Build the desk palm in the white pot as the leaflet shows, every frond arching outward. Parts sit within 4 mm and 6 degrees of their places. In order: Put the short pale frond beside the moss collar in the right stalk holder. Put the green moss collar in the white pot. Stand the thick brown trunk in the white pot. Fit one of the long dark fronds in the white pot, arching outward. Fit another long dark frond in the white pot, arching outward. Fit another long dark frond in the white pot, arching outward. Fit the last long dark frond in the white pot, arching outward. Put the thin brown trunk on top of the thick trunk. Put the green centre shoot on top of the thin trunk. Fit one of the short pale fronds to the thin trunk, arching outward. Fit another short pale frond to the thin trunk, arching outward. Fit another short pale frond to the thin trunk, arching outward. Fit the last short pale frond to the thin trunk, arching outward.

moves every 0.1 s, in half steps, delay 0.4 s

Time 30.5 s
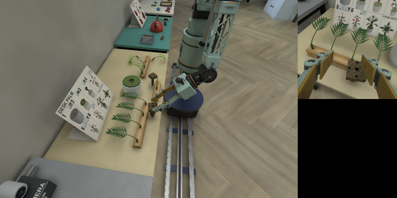C547 R512675403424564491489501599079e582508444

R504508505
hold
hold
R486512502
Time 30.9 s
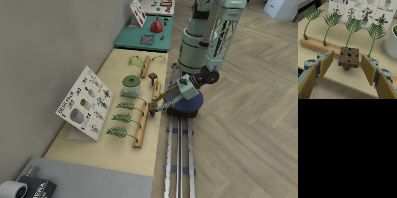C547 R519681410424564493491501600079e586512441

R472526504
R462534501
R464530498
R472522496
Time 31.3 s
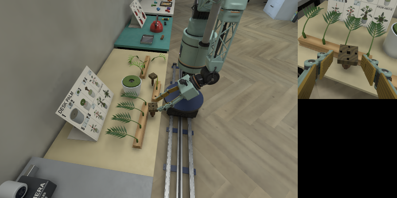C547 R519682410424564493492500600079e586512440

R481518498
R491508498
R494504498
R496502499
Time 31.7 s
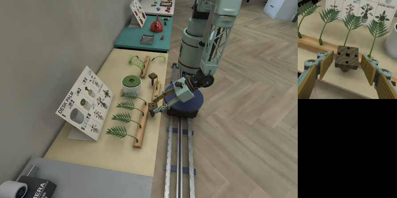C547 R513688410424565494492500600079e580517438

hold
hold
R500500500500500500460
R500500500500500500460
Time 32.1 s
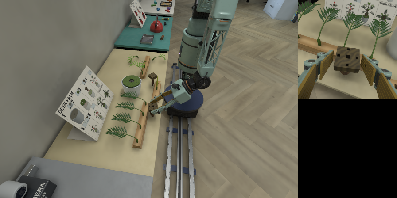C547 R510690410424565494492500600079e578520437

R500500500500500500460
R500500500500500500460
R500500500500500500490
R500500500500500500490
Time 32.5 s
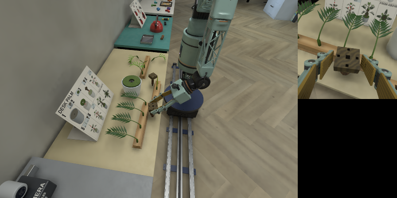C547 R509690410424565494492500600075e577520437

R500498500500500500490
R500494500
R500488500
R500478500
R500468500
R502456501
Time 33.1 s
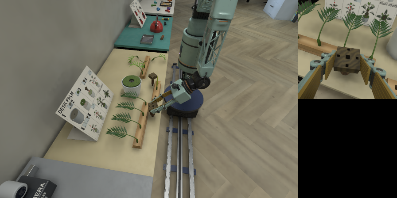C547 R509690410424565494492500600062e577520438

R502454501
R500468500
hold
R498500499
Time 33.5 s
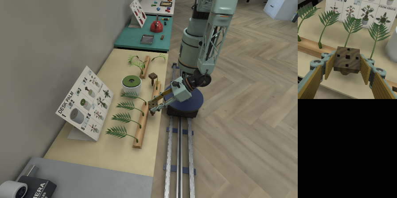C547 R509685410424565493491500600061e578516439

hold
hold
hold
R490492513
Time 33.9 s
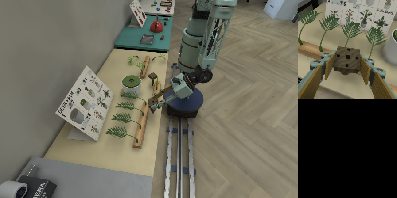C547 R509680410424565494492500600061e578510443

R481484528
R471474544500502500500
R468466551500506500500
R464456560500512500500
R458446568500516500500
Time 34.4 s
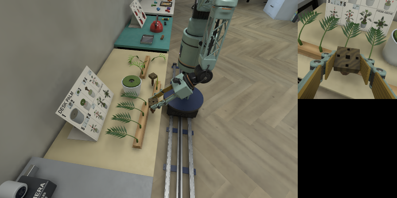C547 R509680411424564494492500600061e578510443

R453442575501516498500
R450442578503518500500
R449446579502518501500
R446450580502518501500
